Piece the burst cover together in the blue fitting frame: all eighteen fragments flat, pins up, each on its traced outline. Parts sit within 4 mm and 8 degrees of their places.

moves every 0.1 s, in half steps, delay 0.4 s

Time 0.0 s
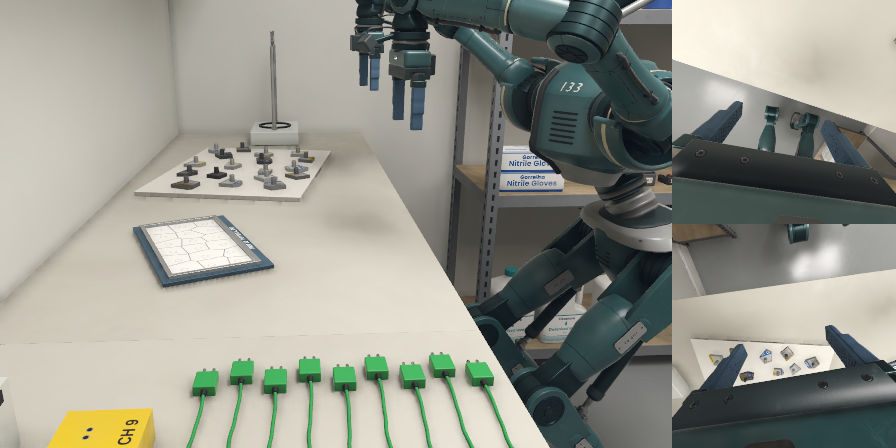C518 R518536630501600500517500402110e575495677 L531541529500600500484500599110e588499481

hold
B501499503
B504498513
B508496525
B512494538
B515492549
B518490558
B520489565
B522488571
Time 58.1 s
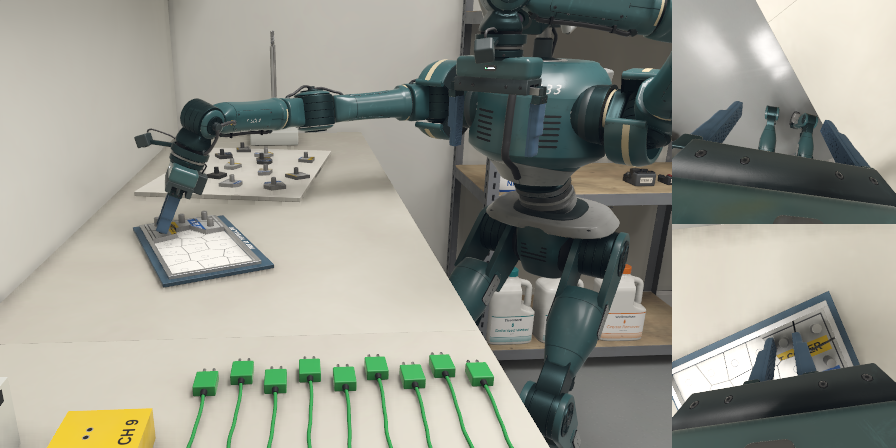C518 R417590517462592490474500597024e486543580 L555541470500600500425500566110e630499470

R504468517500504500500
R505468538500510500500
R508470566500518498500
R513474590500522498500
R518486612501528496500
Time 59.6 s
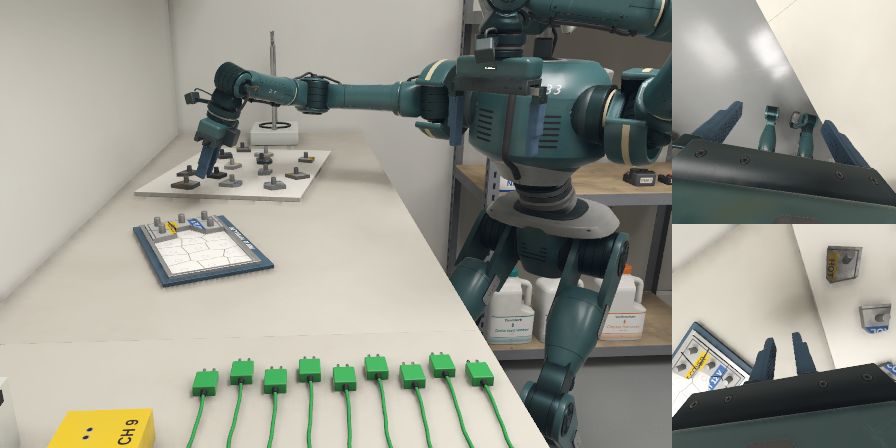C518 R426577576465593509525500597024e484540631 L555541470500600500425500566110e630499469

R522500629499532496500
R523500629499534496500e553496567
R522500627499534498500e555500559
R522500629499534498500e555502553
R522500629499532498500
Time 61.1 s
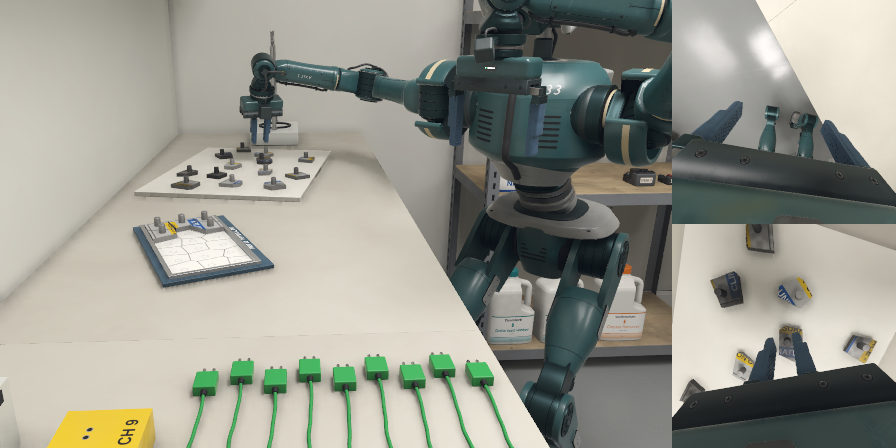C518 R444578680489596526592500538024e522538678 L555541470500600500425500566110e630499470

R502502509500502500500
hold
hold
R499500498
hold
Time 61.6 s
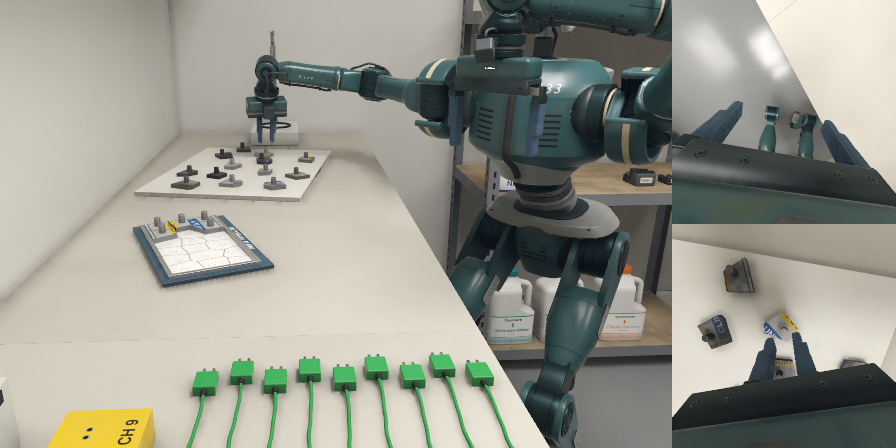C518 R446580693493596527596499528024e525538679 L555541469500600500425500566110e630499469

hold
R499514504
R498528508500500498500
R498532510
R496530507
R499522506
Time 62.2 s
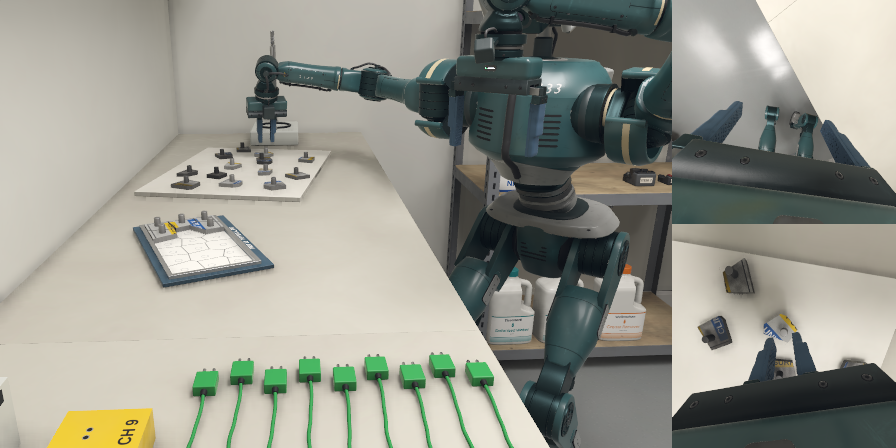C518 R446580693493596527596500528024e525538679 L555541470500600500425500566110e630499469

R499514504
R500508502
hold
hold
R500498500500500500476
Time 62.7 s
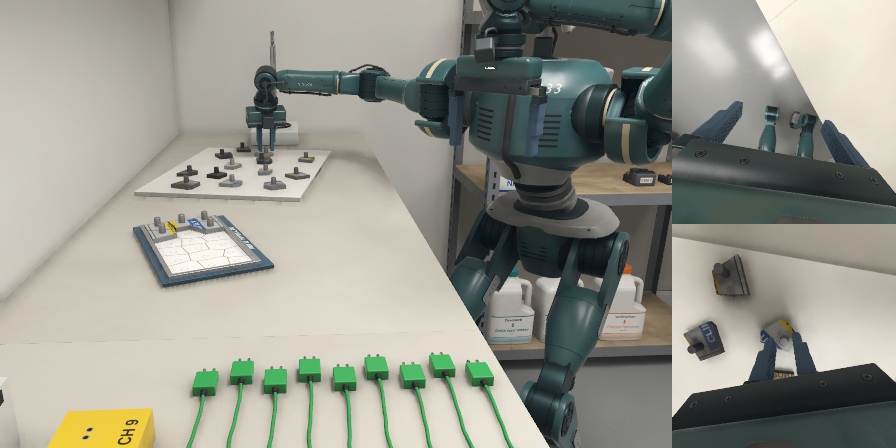C518 R446587695494596527596499528024e524538679 L555541470500600500425500566110e630499469

hold
R500500500
hold
hold
hold
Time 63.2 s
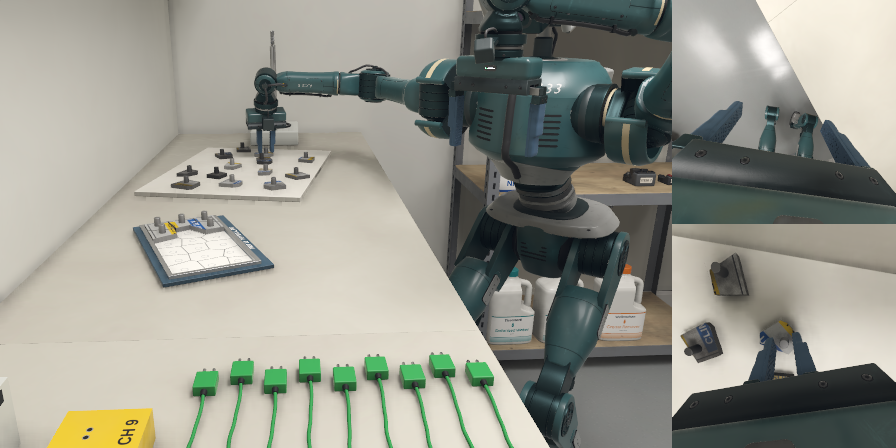C518 R446588695494596527596499528021e524539679 L555541470500600500425500566110e630499469

R500490500
R500476500e498504500
R500466500
R499464496500498500500
R498470483500492500500
R495478464500484500500
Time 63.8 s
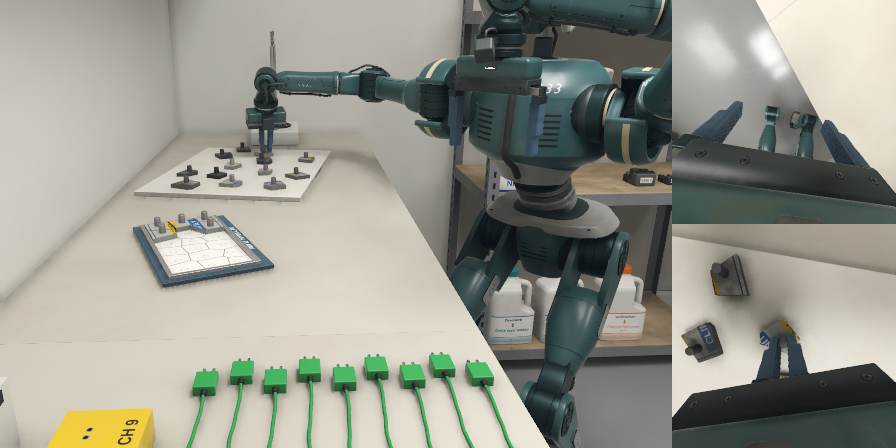C518 R446588695494596527596499528011e524538679 L555541470500600500425500566110e630499469

R491482438500470500500
R488484415500460500500
R485488393500450500500e493504496
R483496376500444500500e483506492
R483500370500440500500e476506488
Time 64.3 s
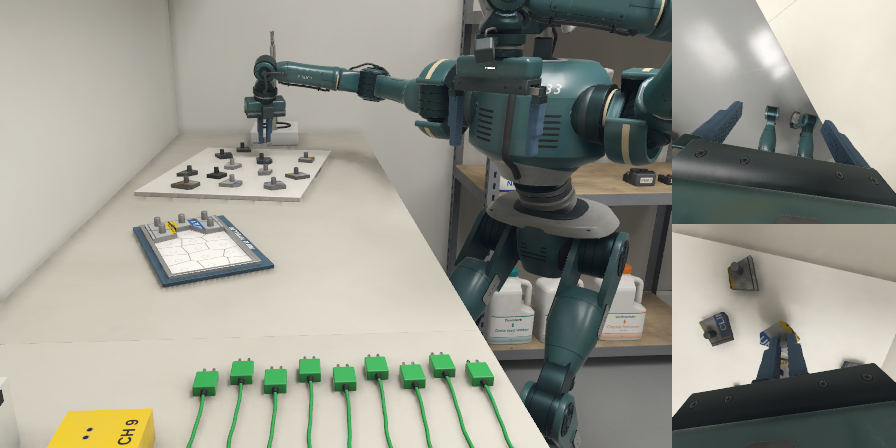C518 R445580692492596526595499532011e524538678 L555541470500600500425500566110e630499469

R482500372498440501500e471504485
R482500372498442501500e464504479
R483500370498442500500
R485500371500440500500
R486500373500440500500
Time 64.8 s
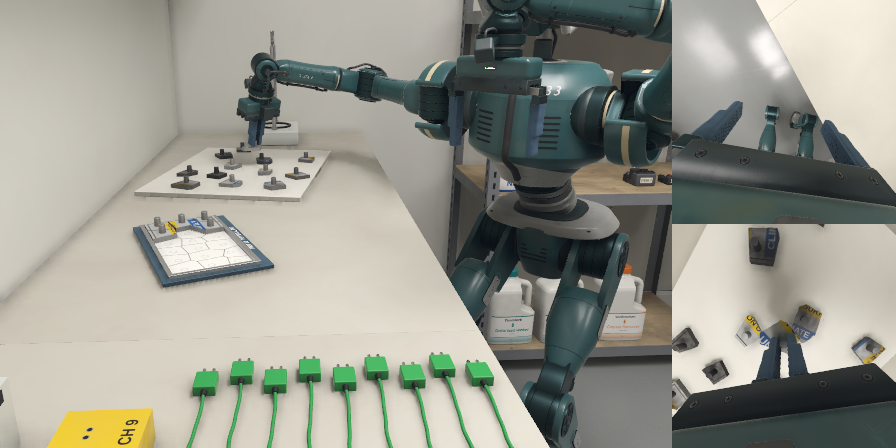C518 R441577662481596521568498573011e521538677 L555541470500600500425500566110e630499470

R485498371498442500500
R485498369498442500500
R487500371500442500500
R487500371500440502500
R487500371500440502500
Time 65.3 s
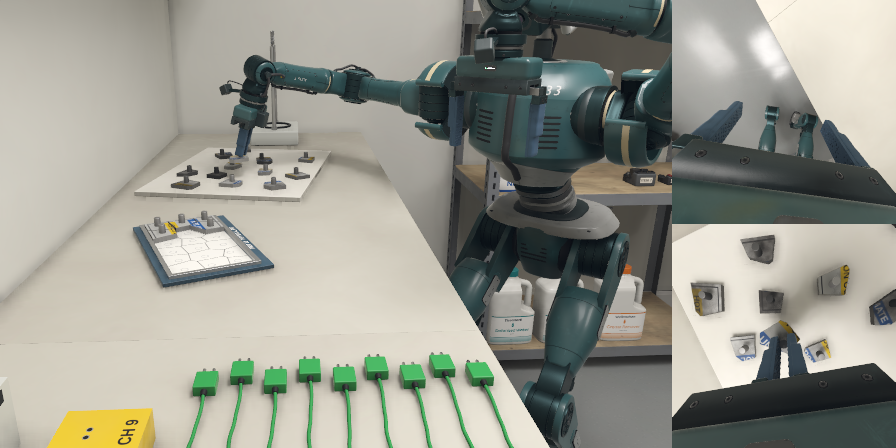C518 R437577627473596507519499598011e509538669 L555541470500600500425500566110e630499470

R488500373500442500500
R489500371500442500500e452500418 Le498500500
R489498371498440500500
R490496374498440501500
R490500374500440502500
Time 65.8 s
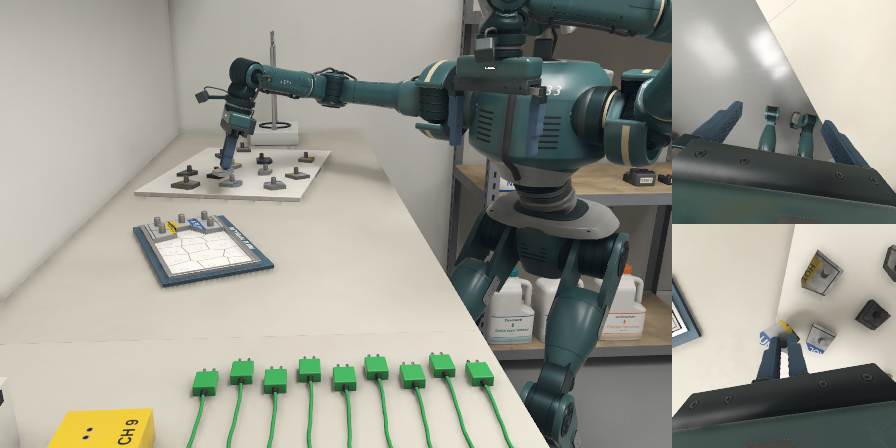C518 R433577591474596491463499593011e494540653 L555541470500600500425500566110e630499470

R490500374500442502500
R490502374500442500500
R492508385500446500500
R493514397500452502500
R493516420500462502500
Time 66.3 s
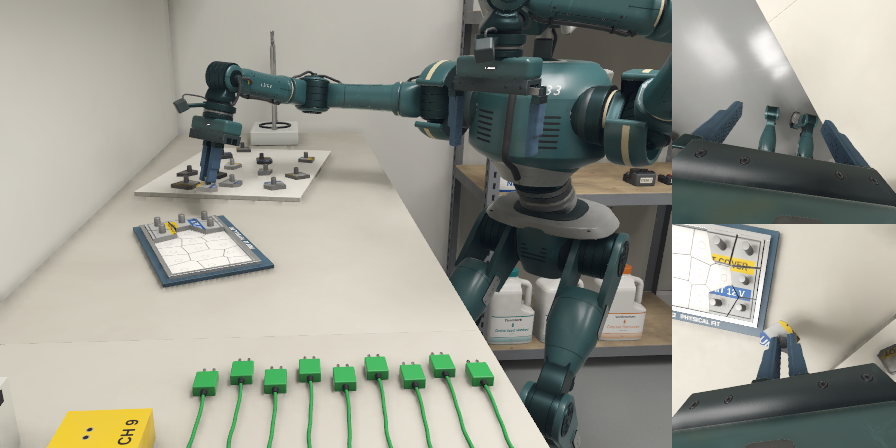C518 R430577556484596478419500559011e483540628 L555541470500600500425500566110e630499470

R494516441500470502500
R497512464500482502500
R499510481500490502500
R498516493
R499524498
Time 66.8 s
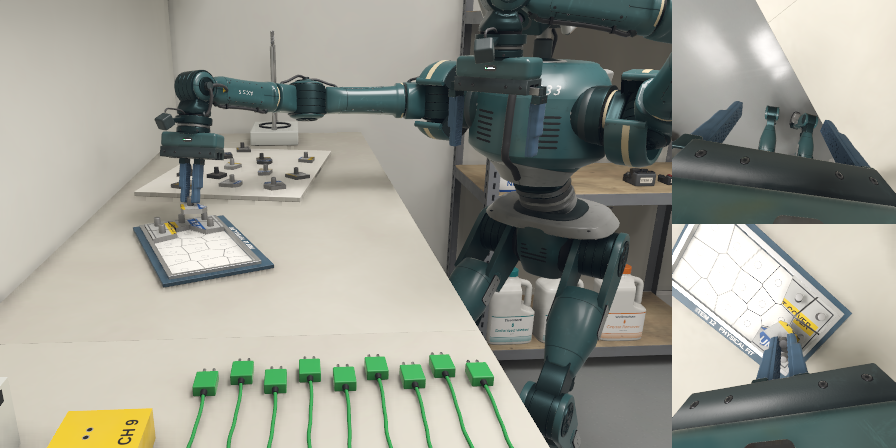C518 R429580527496596473401500516011e482539596 L555541469500600500425500566110e630499470

R500518500
hold
hold
hold
R498502500500500498500
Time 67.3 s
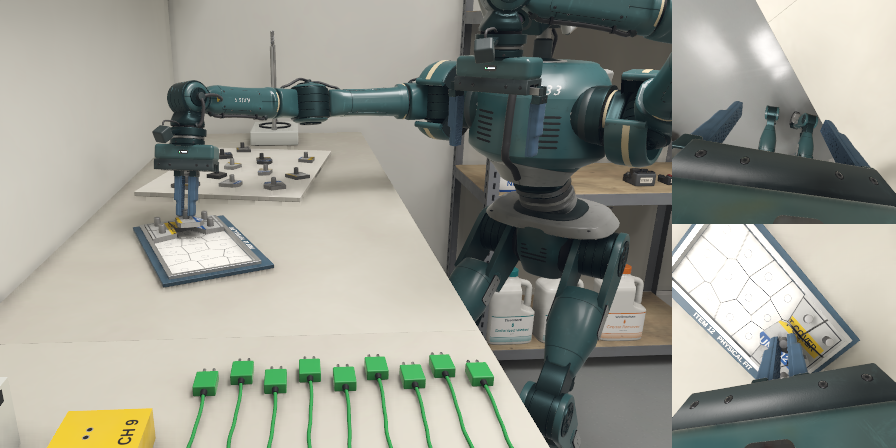C518 R428585521498596472400499506011e483540588 L555541470500600500425500566110e630499470

R498506500
R500508500
R500510502
R500510502
R500510502
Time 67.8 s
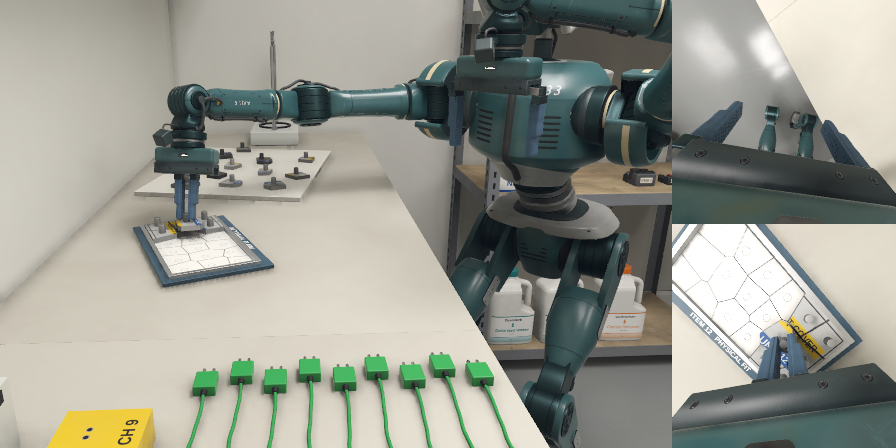C518 R428586522498596473400500507011e483541588 L555541470500600500425500566110e630499470

R500508502
R500508502
hold
hold
hold
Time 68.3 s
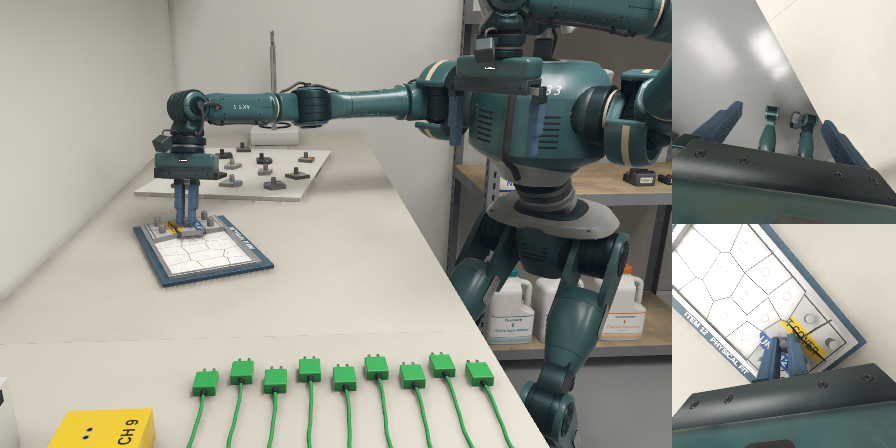C518 R428589522498596473400500506011e483542588 L555541470500600500425500566110e630499470

R500502500500498500513
hold
hold
hold
hold
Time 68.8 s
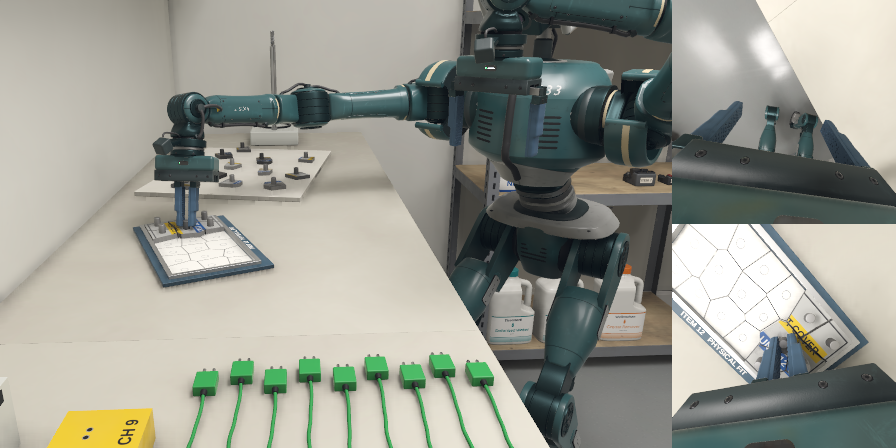C518 R428590522498596472400500506013e483543588 L555541470500600500425500566110e630499470

hold
R500490500
R500480500
R500472500
R501468502
R502468517502498499500
R503470538504496499500
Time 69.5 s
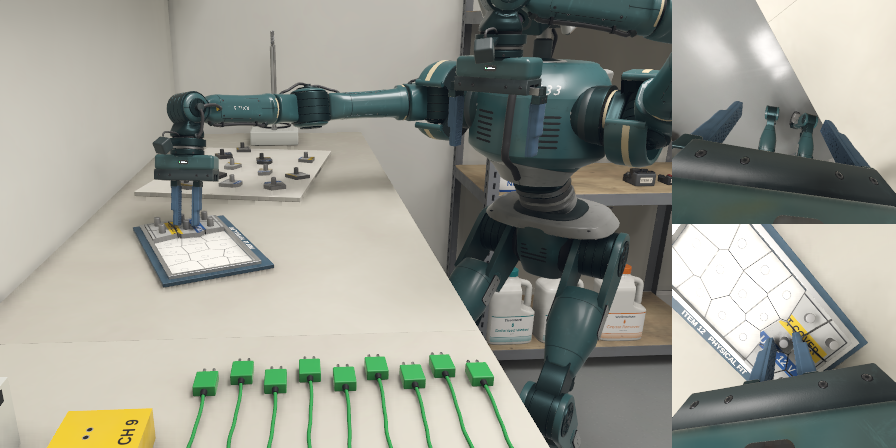C518 R428589522499596472400500506024e483542588 L555541470500600500425500566110e630499470

R505474563506492500500
R507478586508488500500
R509486605508484500500
R510496618510482500500
R510502626513482499500
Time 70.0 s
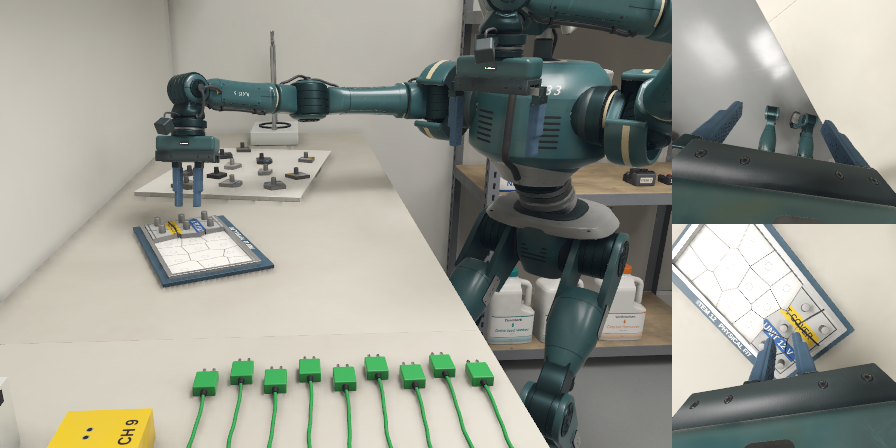C518 R428580528499597474400500503024e482539591 L555541469500600500425500566110e630499470

R511502629513482499500
R510500626510482500500
R510500626510482500500
R509502628512480501500
R508504624512482503500
